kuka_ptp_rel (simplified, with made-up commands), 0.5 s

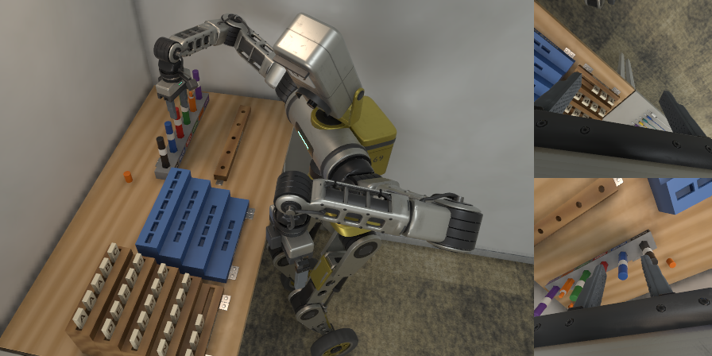R joints 121 68 -102 107 -74 103 -94, 389 -327 261, 0 0 -100, 72 69 0, 50. L joints 12 125 15 113 134 -98 28, 290 342 361, 0 0 -100, 0 100 0, 110. Torso joints 432. Base. Camera 499 795 1159, -22 -63 -74, -94 33 0

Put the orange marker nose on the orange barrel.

R: PTP_REL {A1 -1.22, A2 6.74, A3 -0.44, A4 0.03, A5 -6.40, A6 0.40, A7 -3.89}
L: PTP_REL {A1 -0.10, A2 0.02, A3 0.02, A4 -0.06, A5 -0.02, A6 0.03, A7 -0.04}
SET_base({forward 0.5, left 0.1, turn_left -0.01})
